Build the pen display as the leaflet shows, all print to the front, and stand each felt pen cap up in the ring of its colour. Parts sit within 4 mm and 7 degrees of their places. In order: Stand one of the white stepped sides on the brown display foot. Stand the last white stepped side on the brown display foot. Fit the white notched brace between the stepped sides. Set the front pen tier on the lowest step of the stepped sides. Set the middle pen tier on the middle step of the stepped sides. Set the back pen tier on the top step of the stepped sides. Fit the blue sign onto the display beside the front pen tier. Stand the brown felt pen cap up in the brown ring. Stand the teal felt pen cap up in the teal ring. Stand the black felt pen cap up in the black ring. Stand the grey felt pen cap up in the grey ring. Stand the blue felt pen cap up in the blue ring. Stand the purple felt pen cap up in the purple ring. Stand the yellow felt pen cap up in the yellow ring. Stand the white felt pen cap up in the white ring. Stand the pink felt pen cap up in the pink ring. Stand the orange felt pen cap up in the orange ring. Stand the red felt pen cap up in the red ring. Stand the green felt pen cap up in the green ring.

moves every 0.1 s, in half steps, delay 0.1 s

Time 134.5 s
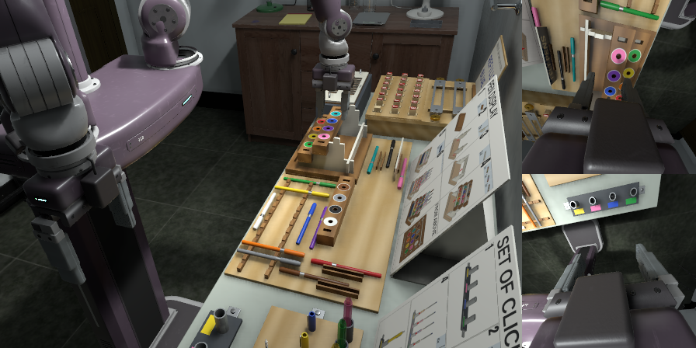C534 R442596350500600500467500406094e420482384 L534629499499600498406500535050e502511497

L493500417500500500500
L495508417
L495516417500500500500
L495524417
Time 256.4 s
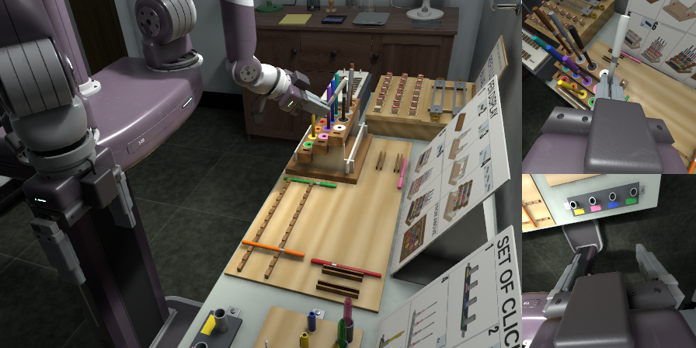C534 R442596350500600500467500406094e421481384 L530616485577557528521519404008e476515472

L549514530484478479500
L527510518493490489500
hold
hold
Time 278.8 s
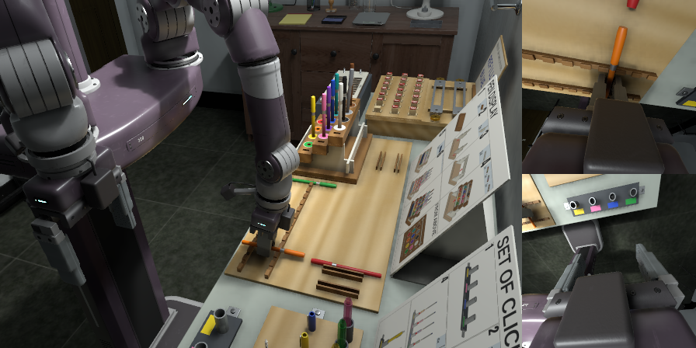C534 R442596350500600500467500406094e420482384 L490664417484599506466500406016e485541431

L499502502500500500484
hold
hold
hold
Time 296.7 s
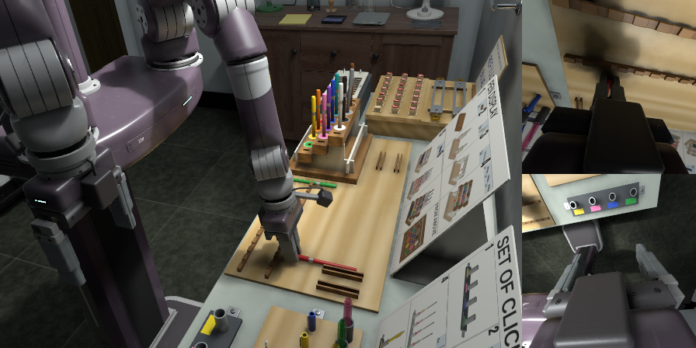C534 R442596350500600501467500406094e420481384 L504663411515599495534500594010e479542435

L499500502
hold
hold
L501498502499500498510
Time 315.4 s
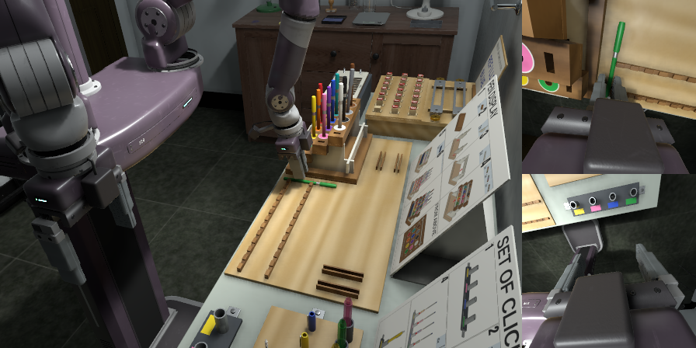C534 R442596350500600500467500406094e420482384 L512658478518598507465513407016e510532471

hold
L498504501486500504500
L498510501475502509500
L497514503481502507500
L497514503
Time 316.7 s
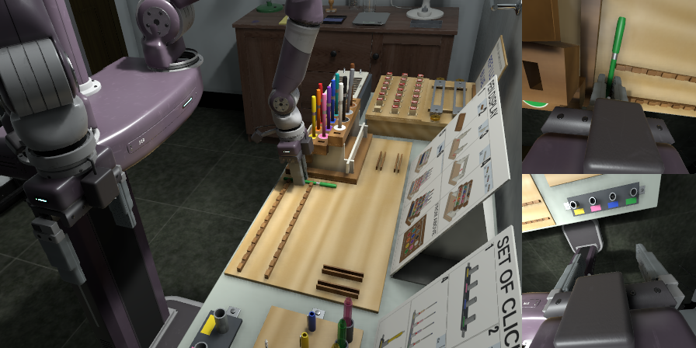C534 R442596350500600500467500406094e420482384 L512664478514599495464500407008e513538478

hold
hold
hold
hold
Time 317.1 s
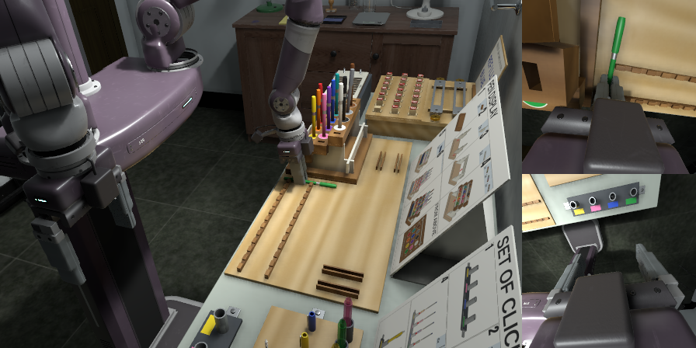C534 R442596350500600500467500406094e420482384 L512664478514599495464500407008e513538479

hold
hold
hold
L498470501
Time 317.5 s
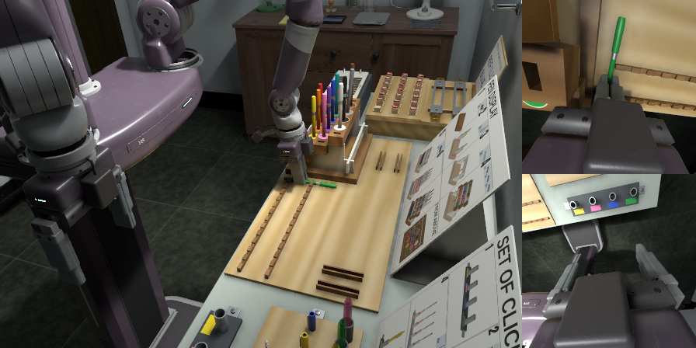C534 R442596350500600500467500406094e420482384 L512664478514599495464500407008e513538478

L498440499498500499500
L497434488487504497500
L494446479474508494500
L496458476464512491500
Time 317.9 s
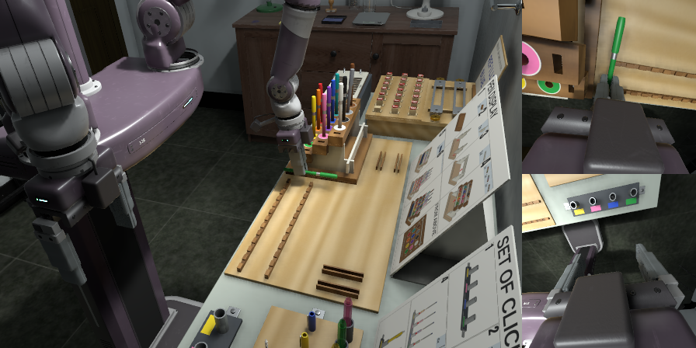C534 R442596350499600500467500406094e420482384 L511654477515598491463497407008e511528480

L496462478461514485500
L496462478459516480500
L497460480462514475500
L498458484465512470500
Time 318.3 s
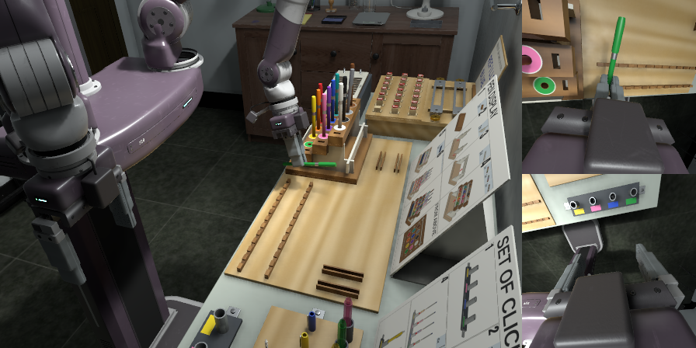C534 R442596350500600500467500406094e420482384 L511646472523591465453479414008e510525492

L499458490467510467500
L502460499473508468500
L504464509477504469500
L507470517481498468500
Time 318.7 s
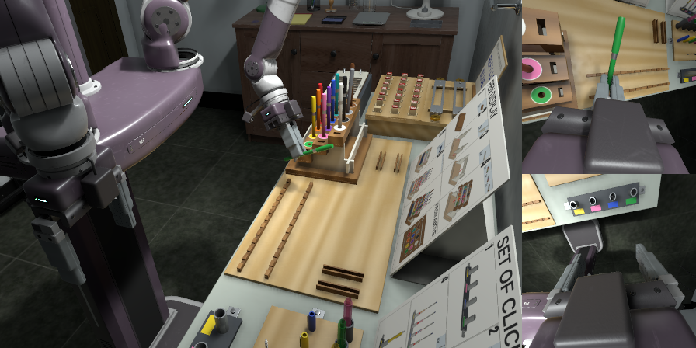C534 R442596350500600500467500406094e420482384 L511638470538574444442472424008e508529507

L506476521484496469500
L507484525487494468500
L510488529489494468500
L511490532493494465500
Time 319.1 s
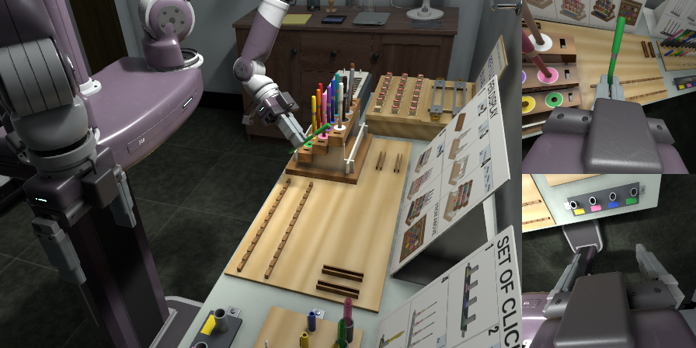C534 R442596350500600500467500406094e420482384 L513632474554556438437478425008e504536521

L511492534495494464500
L512496538496492462500
L511498543498494459500
L513500550501494456500
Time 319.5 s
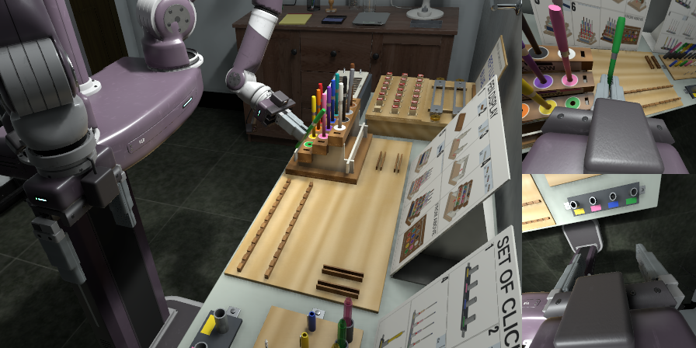C534 R442596350500600500467500406094e420482384 L516631481570537438437491423008e497547534

L516504552501494458500
L517510543502496468500
L517512533503498481500
L511508518
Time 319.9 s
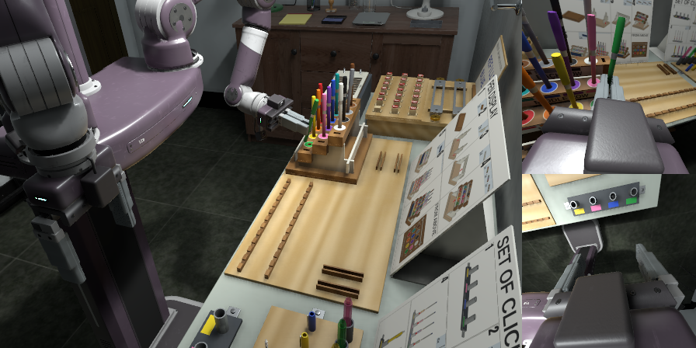C534 R442596350500600500467500406094e420482384 L519632491579516441439510421008e489559544

hold
hold
L499498498
hold
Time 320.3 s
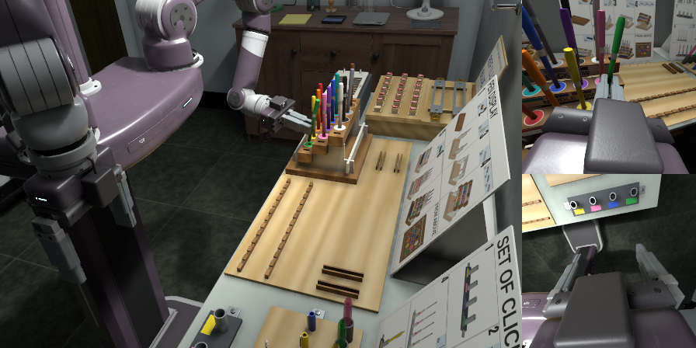C534 R442596350500600500467500406094e420482384 L520633494580514442440513421008e488561545

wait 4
L499498496
hold
hold
hold
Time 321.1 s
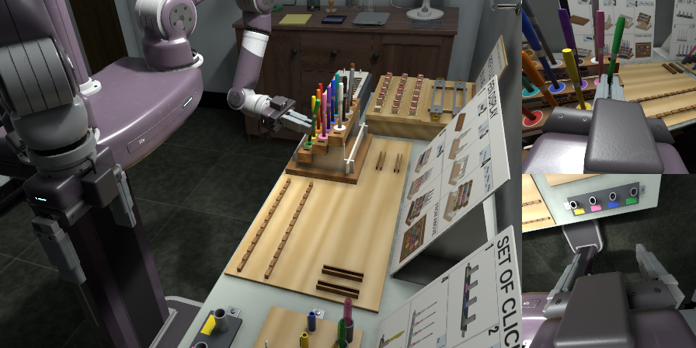C534 R442596350500600500467500406094e420482384 L521633493580514442440512421008e489560544

L499506498
L499512498498500501500
L499512498
L500508500
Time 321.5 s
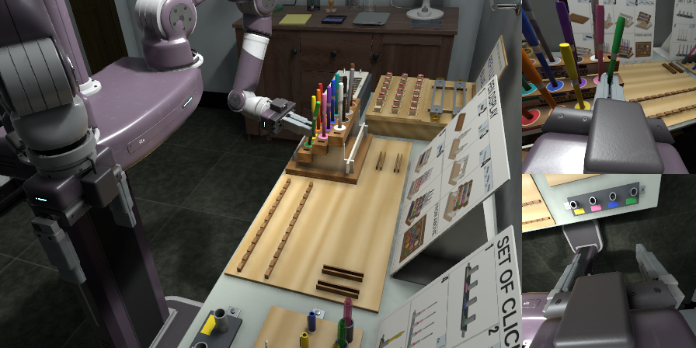C534 R442596350500600500467500406094e420482384 L521635493580514442440512421008e489562544

L498504501495498497500
L498502501488498493500
L495502505480498489500
L494502508476498486500
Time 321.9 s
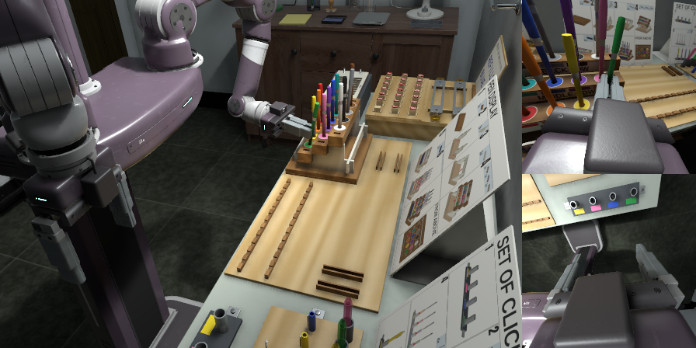C534 R442596350500600500467500406094e420482384 L520636494581508442441509420008e488566544

L496504507478498487500
L495504505485498491500
hold
L500500500498500499500
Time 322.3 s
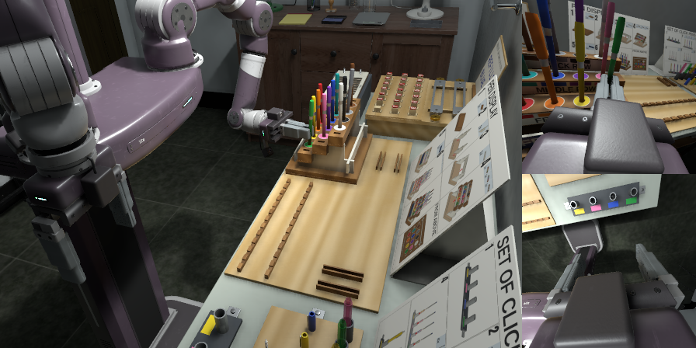C534 R442596350500600500467500406094e420482384 L519637495582493443443502418008e485576545

hold
hold
hold
L498500499
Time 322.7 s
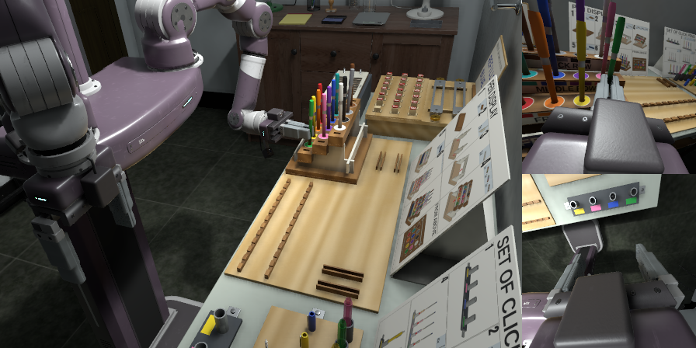C534 R442596350500600500467500406094e420482384 L519637495581493442442502418008e485576545

L498506501495500497500
L497514503490500494500
L497514505490500494500
L499510502
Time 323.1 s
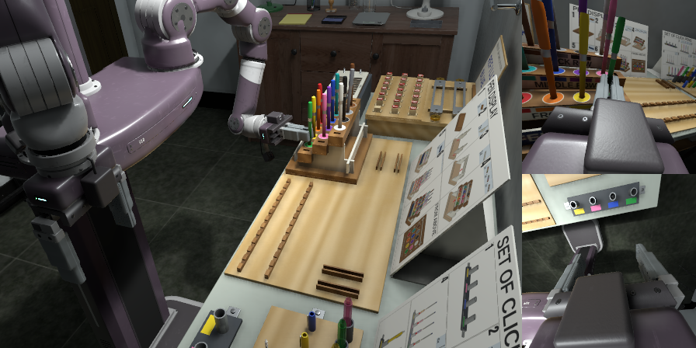C534 R442596350500600500467500406094e420482384 L519639496581488443442500418008e484580545

L500506500498498499500
L499502498498500499511
L498500499500500500500
hold
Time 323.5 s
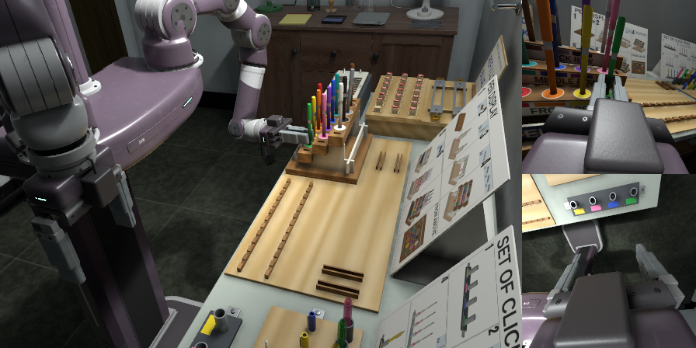C534 R442596350500600500467500406094e420482384 L519641496581485443442499418019e484583544

L500498500
hold
hold
hold
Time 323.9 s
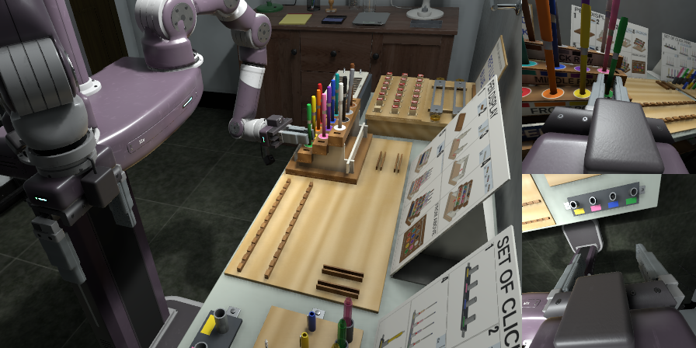C534 R442596350500600500467500406094e420482384 L519641496581486443443499418019e484583544

hold
hold
hold
hold
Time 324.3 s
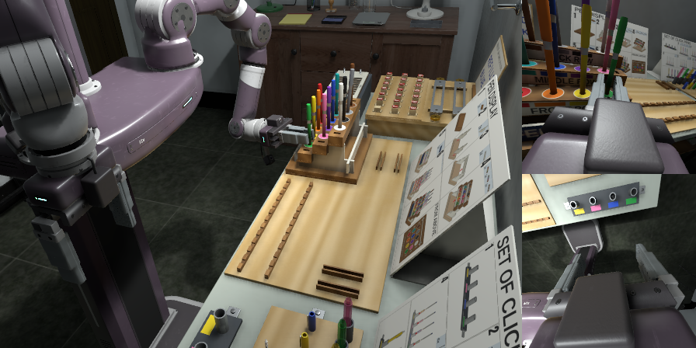C534 R442596350500600500467500406094e420482384 L519641496581486443443499418019e484583544

hold
hold
hold
hold
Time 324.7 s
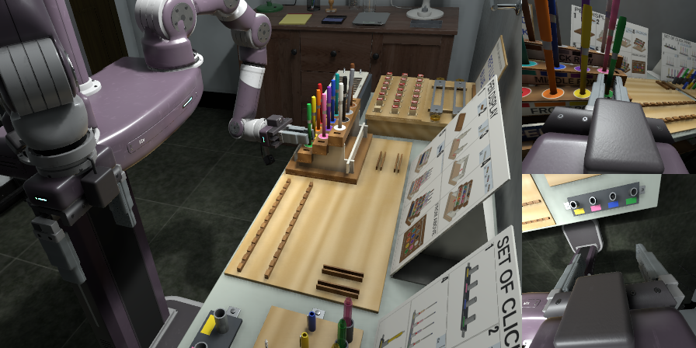C534 R442596350500600500467500406094e420482384 L519641496581486443443499418019e484583544

hold
hold
hold
L496498501
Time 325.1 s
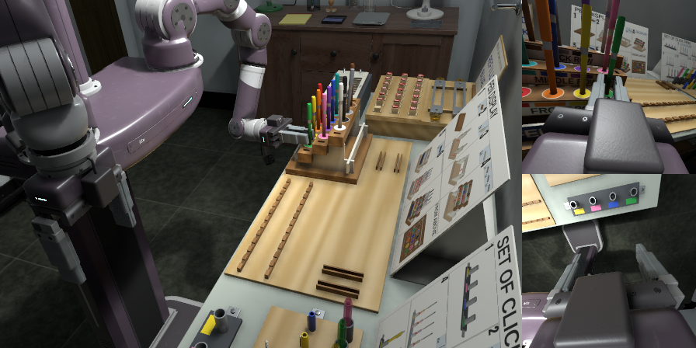C534 R442596350500600500467500406094e420482384 L519641496581486443443499418019e484583544

L484502510
L470502520
L462496522
L462484520501504504504
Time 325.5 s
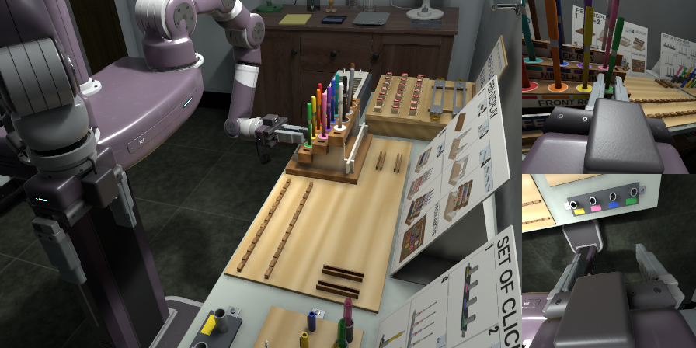C534 R442596350500600500467500406094e420482384 L515641499581486443443499418019e479583547

L469460514509516520500
R499500498 L478436510518526539500
L493424512524516554500
L507424517529498556500
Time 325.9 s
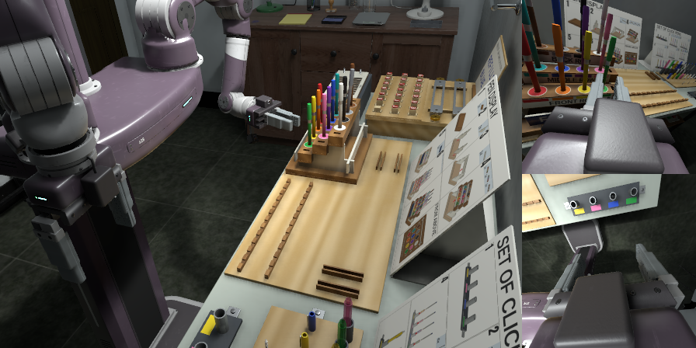C534 R442596350500600500467500406094e420482384 L509632502575507435435494424023e473567555

Re500498500 L522424521527480547500e519316462
L534422528523468533500
L550424532516462514500
L560428532508464500500
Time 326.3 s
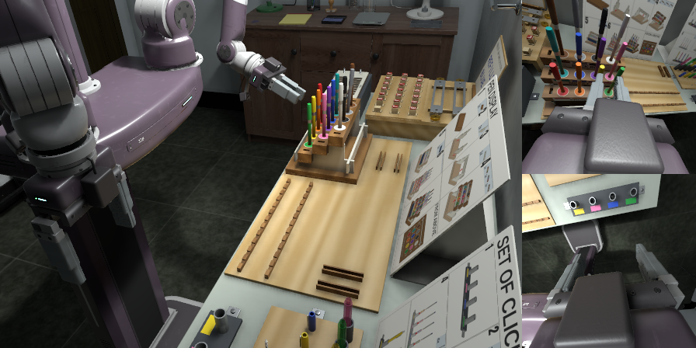C534 R442596350500600500467500406094e420482384 L515616508578541452452490413023e476527548

L570434529502476493500
L575444526500488494500
L579460517
L576476507499498496500
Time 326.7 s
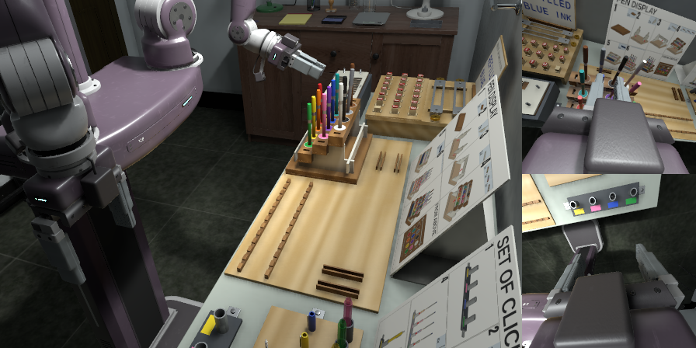C534 R442596350500600500467500406094e420482384 L530603514585541466466493406023e481512535

L563494496
L546508488
L524510490
hold
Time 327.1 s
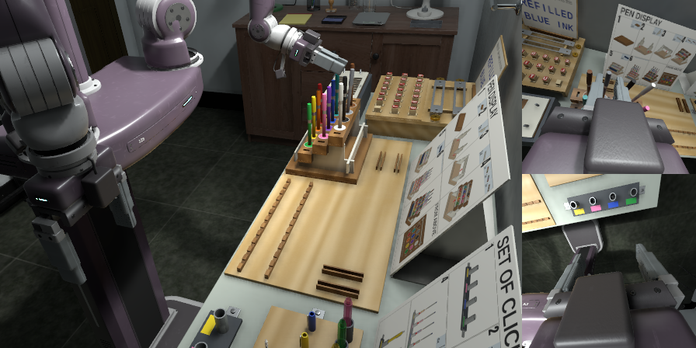C534 R442596350500600500467500406094e420482384 L543603513585540466466493406023e488511529

hold
hold
hold
hold
L511504495
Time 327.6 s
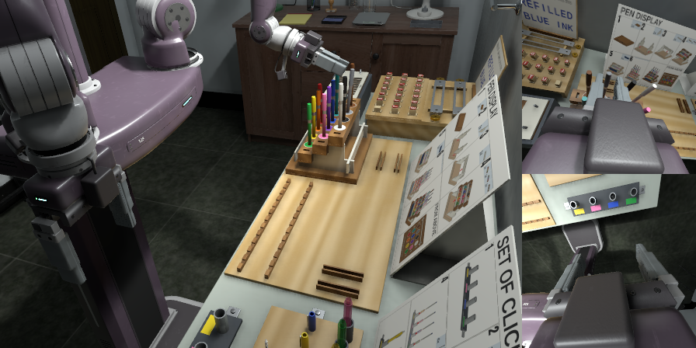C534 R442596350500600500467500406094e420482384 L543603513585539466466493406023e489512529

L523510492
L526512489
L524510490
L515504494
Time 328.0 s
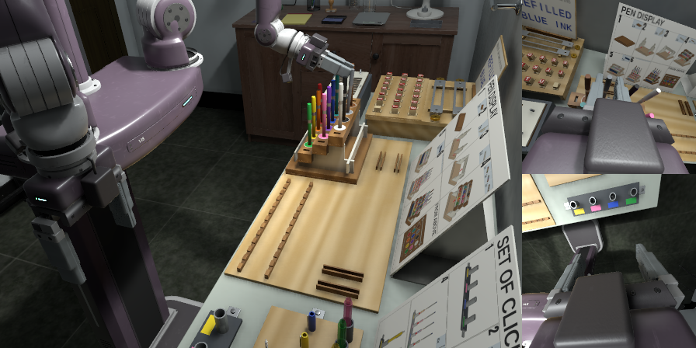C534 R442596350500600500467500406094e420482384 L547605511585539466466493406023e492514527

L503500497
hold
L498498499502500499493
hold
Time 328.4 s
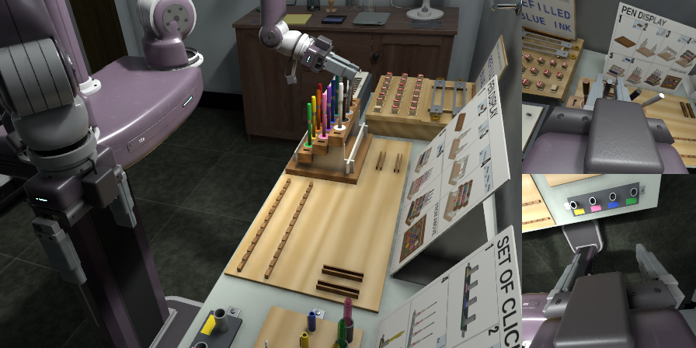C534 R442596350500600500467500406094e420482384 L549606511585539466466493406023e493515526

L498498501500500500500
L498498501
hold
L498498499500500500497
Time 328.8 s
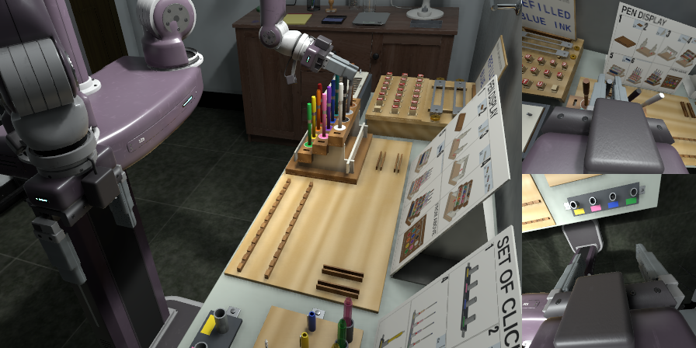C534 R442596350500600500467500406094e420482384 L549606511585540466466494406016e493514526

hold
L498498501500500500497
hold
hold
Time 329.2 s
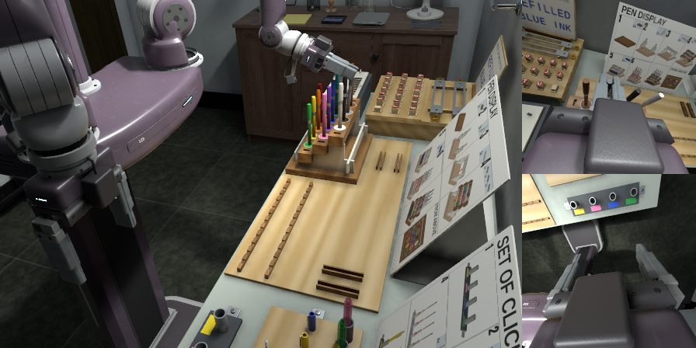C534 R442596350500600500467500406094e420482384 L549606511585540466466494406011e493514526

L496498499501500498500
L493498498503500495500
L493498496504500493500
L491498496504500493500
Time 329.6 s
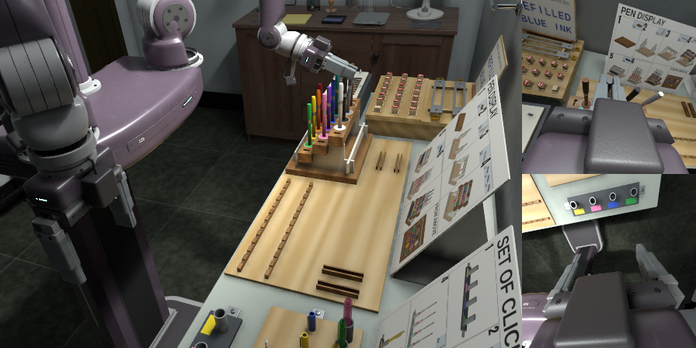C534 R442596350500600500467500406094e420482384 L548606511586538467466496406011e493515526

L491498496502500493500
L491498496502500493500
hold
hold
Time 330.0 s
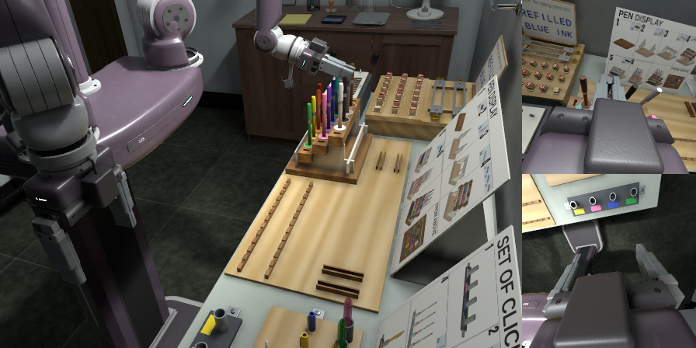C534 R442596350500600500467500406094e420482384 L547606510588535468466500406011e493517527

hold
L499498498500500500512
hold
L498498501
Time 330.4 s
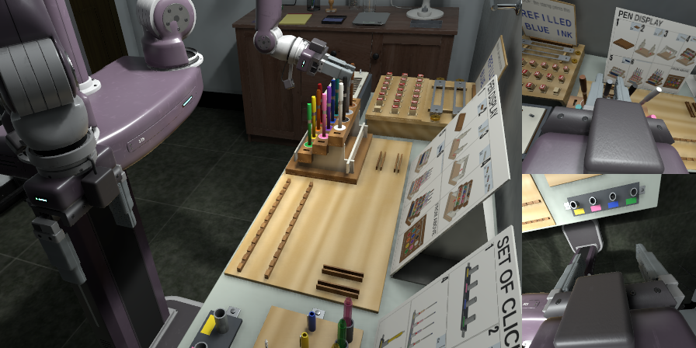C534 R442596350500600500467500406094e420482384 L547606510588534468466500406023e493517527

hold
hold
hold
hold
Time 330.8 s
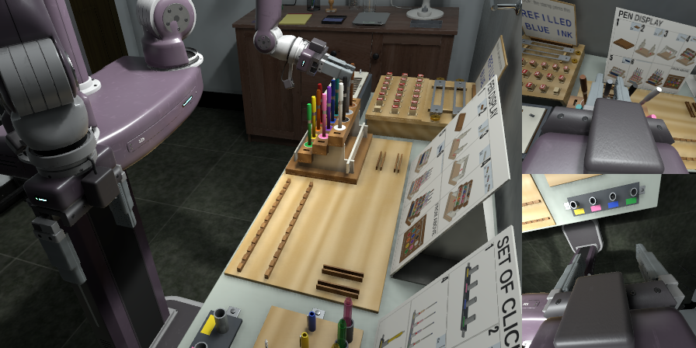C534 R442596350500600500467500406094e420482384 L547606510588534468466500406023e493517527

hold
hold
hold
hold
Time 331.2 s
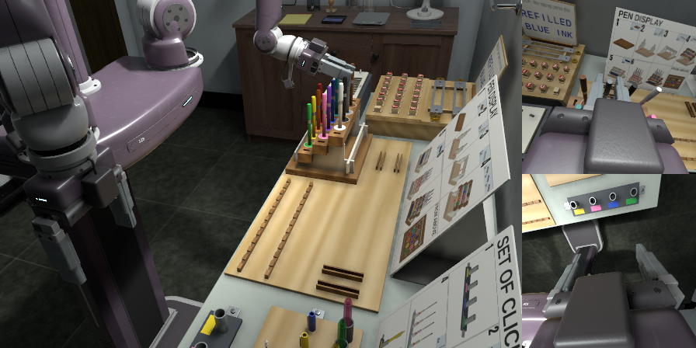C534 R442596350500600500467500406094e420482384 L547606510588534468466500406023e493517527

hold
hold
hold
hold
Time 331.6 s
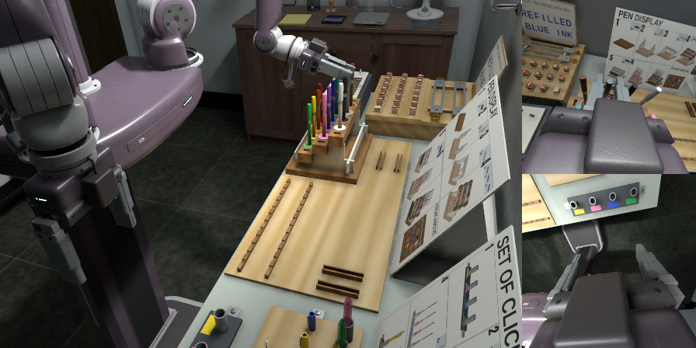C534 R442596350500600500467500406094e420482384 L547606510588534468466500406023e493517527

hold
hold
L477490506
L457482516
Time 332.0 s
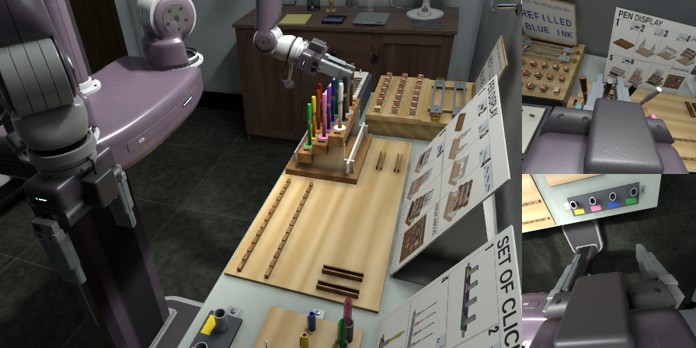C534 R442596350500600500467500406094e420482384 L546606510588534468466500406023e493517527

L443478521501500502500
L440482524504500507500
L441502536512500524500
L445526550519500541500
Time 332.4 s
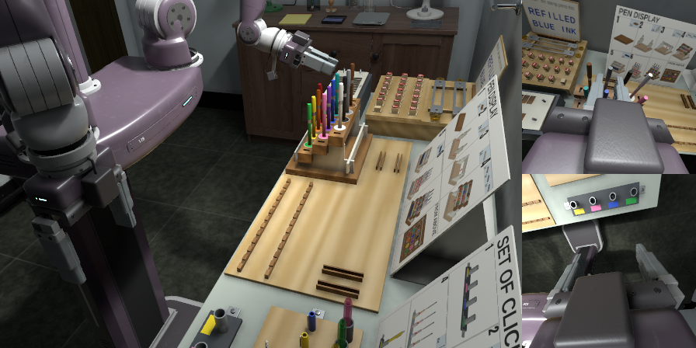C534 R442596350500600500467500406094e420482384 L534602515587539469466500406023e485512531

L453550558523500550500
L463562557523498548500
L478554541517498535500
L487540522509500520500
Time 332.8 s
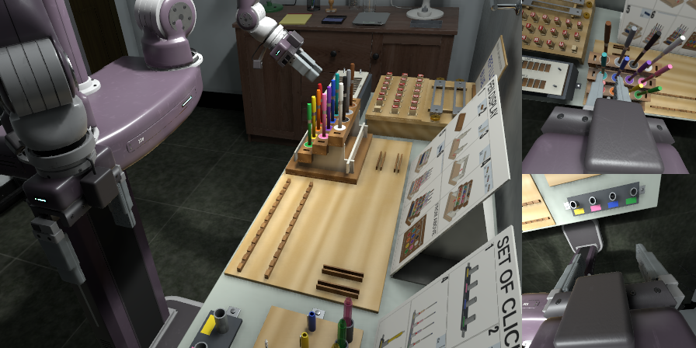C534 R442596350500600500467500406094e420482384 L526613526570568477466504406023e479505532

L494520508504500509500
L499506502
hold
hold
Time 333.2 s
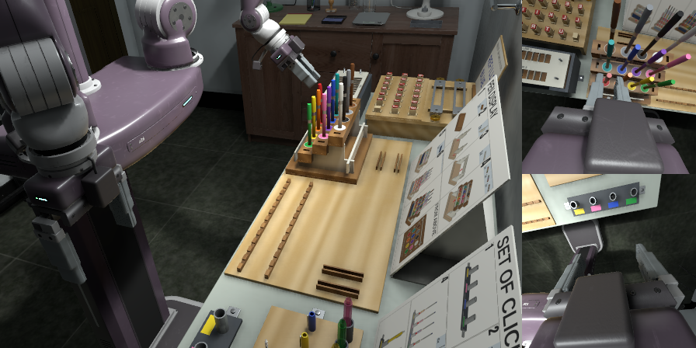C534 R442596350500600500467500406094e420482384 L525617528565573479465504406023e480506532

hold
L503504497
L509512496
L513514495
L514514496
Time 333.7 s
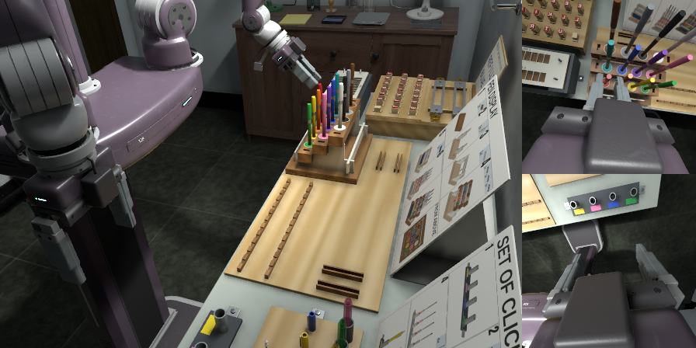C534 R442596350500600500467500406094e420482384 L526618527565573479465504406023e481507532

L513514495
L511514495
L507508496
hold
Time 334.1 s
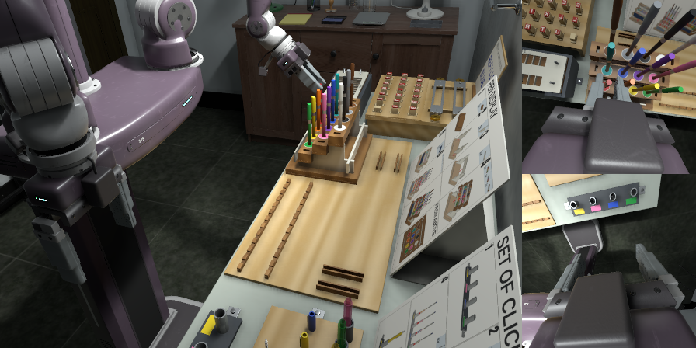C534 R442596350500600500467500406094e420482384 L529621526565573479465504406023e485511532

hold
L498498501500500500493
hold
hold
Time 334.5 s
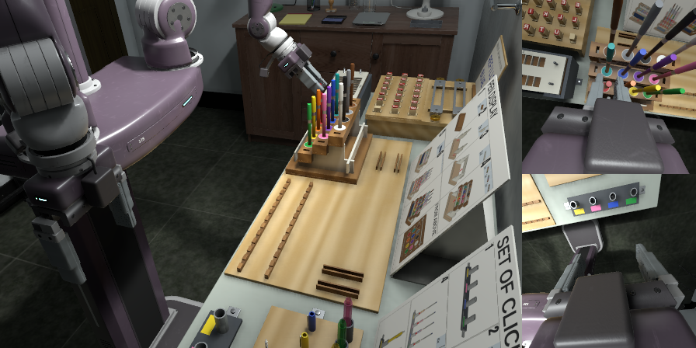C534 R442596350500600500467500406094e420482384 L529622526565573479465504406016e485511532

hold
L499498498502500499497
hold
hold
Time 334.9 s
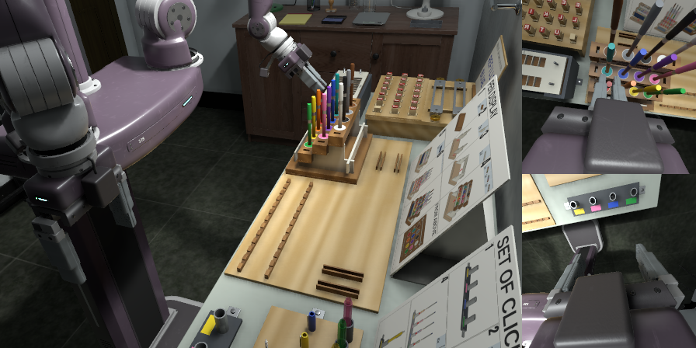C534 R442596350500600500467500406094e420482384 L529622526565573480465505406013e485511532

L498498501
L498498501500500500497
hold
L500498500499498502500
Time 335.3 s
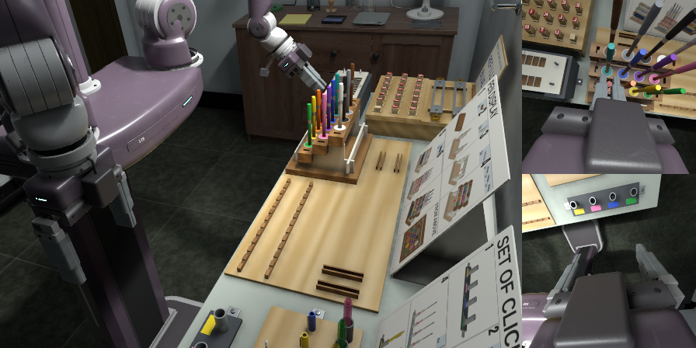C534 R442596350500600500467500406094e420482384 L529622526565573479465505406011e485511532

L505498503498498507500
L507498502498500509500
L507498502498500509500
L507498502498500507500
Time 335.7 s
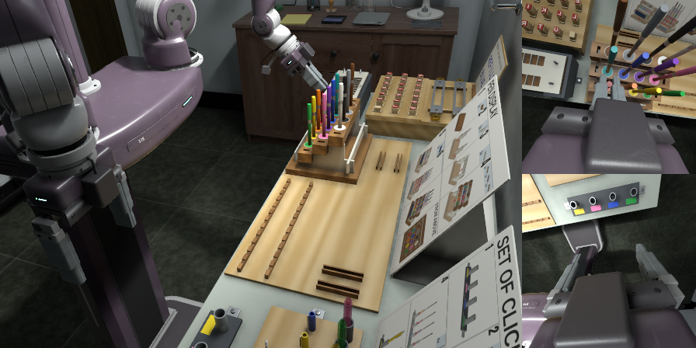C534 R442596350500600500467500406094e420482384 L530622527562576479466502406011e486510531

hold
hold
hold
L498498501502500499513
hold
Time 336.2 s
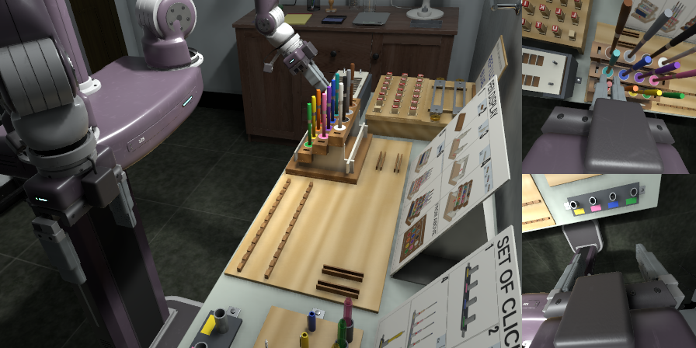C534 R442596350500600500467500406094e420482384 L531622527560577478466500406011e486509530

hold
hold
hold
hold
